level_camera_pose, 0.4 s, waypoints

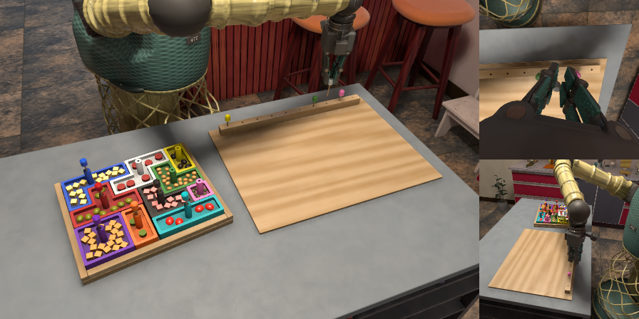R 275 624 1023, 0 100 4, 100 -1 3, 14. Base. Camera 748, 1 69 73, 100 -2 0
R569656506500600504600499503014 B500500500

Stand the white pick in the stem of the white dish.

R551646496500600505600500503006
